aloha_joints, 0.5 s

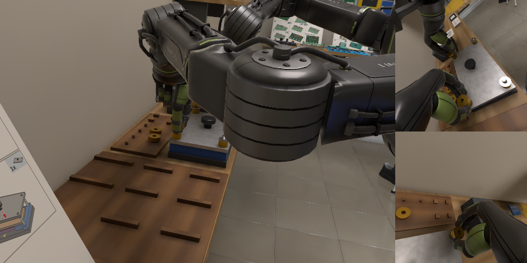R joints 104 32 -107 113 65 -95 119, 484 -148 77, 1 0 -100, 78 -62 1, 20, tips 13 28 124, 24 63 125, 6 63 124, -10 41 57, -21 40 52. L joints 82 33 -78 91 102 -65 -32, 484 36 75, 0 0 -100, -7 100 0, 20, tips 17 -28 124, 23 -64 125, 6 -63 125, -10 -41 58, -22 -41 52. Torso joints 333. Base. Camera 330 717 327, 15 -92 -35, -98 -20 10
[1.430, 0.568, -1.367, 1.581, 1.780, -1.142, -0.560, 0.21, 0.017, -0.028, 0.124, 0.023, -0.064, 0.125, 0.006, -0.063, 0.125, -0.010, -0.041, 0.058, -0.022, -0.041, 0.052, 1.822, 0.555, -1.865, 1.967, 1.131, -1.655, 2.079, 0.21, 0.013, 0.028, 0.124, 0.024, 0.063, 0.125, 0.006, 0.063, 0.124, -0.010, 0.041, 0.057, -0.021, 0.040, 0.052, 0.333, 0.000, 0.000, 0.000]

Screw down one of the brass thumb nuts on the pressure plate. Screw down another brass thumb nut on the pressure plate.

[1.431, 0.403, -1.323, 1.283, 1.987, -1.471, -1.185, 0.23, 0.017, -0.026, 0.124, 0.024, -0.066, 0.125, 0.006, -0.066, 0.125, -0.010, -0.041, 0.057, -0.022, -0.040, 0.052, 1.891, 0.358, -1.970, 1.730, 1.449, -1.792, 2.508, 0.24, 0.013, 0.025, 0.124, 0.024, 0.065, 0.125, 0.006, 0.065, 0.125, -0.009, 0.040, 0.058, -0.021, 0.040, 0.051, 0.333, 0.000, 0.000, 0.000]
